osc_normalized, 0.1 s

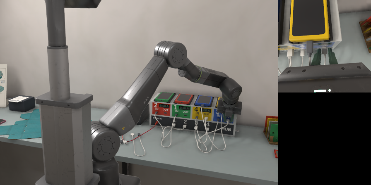R 664 -436 103, 54 0 -84, 1 -100 0, 21. Base. Camera -849 -440 641, 92 29 -27, 30 -95 1

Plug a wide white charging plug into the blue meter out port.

[-0.004, 0.002, 0.002, 0.000, 0.000, 0.000, 0.46, 0.000, 0.000, 0.000]
